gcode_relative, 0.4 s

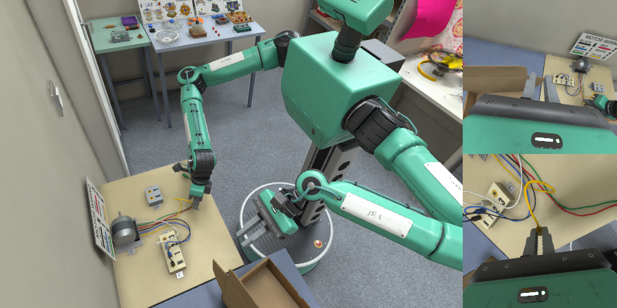R 581 39 91, 23 17 -96, -52 -81 -26, 10. L 558 342 382, 77 0 -64, 1 -100 1, 17. Base. Camera 750 586 1034, -32 -58 -75, -90 43 5

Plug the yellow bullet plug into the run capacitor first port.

T1 G91 G1 X7.8 Y-49.9 Z0.6 A-8.8 B-11.2 C8.9 S0.0
